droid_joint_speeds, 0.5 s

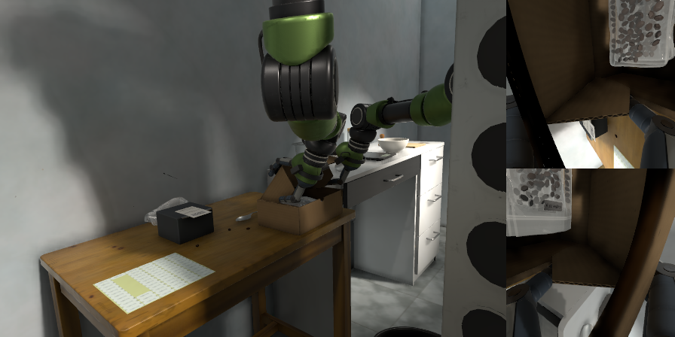R joints 6 -1 85 7 -65 -38, 597 -199 132, 78 37 -50, 39 33 86, 61, tips 0 -39 146, 12 40 147, -12 38 146. L joints -43 4 79 -21 -77 57, 523 -4 130, 84 22 -49, -50 1 -86, 62, tips 0 39 146, 12 -41 147, -12 -38 147. Torso joints 707. Base. Camera -295 456 351, 89 -42 -18, -43 -90 -6

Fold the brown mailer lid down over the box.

[0.00, 0.00, 0.00, 0.00, 0.00, 0.00, 0.52, 0.000, 0.000, -0.002, 0.000, -0.001, -0.001, 0.000, 0.000, 0.000, -0.03, -0.01, -0.04, -0.07, 0.05, 0.06, 0.54, 0.000, 0.000, -0.002, 0.000, 0.008, -0.001, 0.000, 0.000, 0.000, 0.000, 0.000, 0.000, 0.000]
